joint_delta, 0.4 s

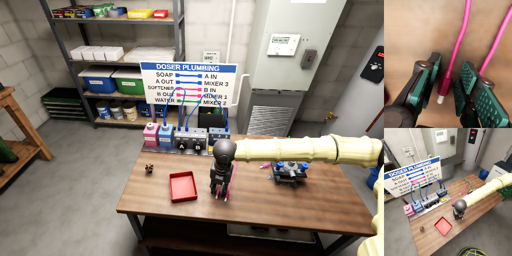R joints 79 57 81 125 75 79 100, 567 -209 22, 0 0 -100, -50 -86 0, 30. Torso joints 731. Camera 135 -16 730, 76 -13 -63, -17 -98 0

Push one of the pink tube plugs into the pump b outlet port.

R500500500500500500500470
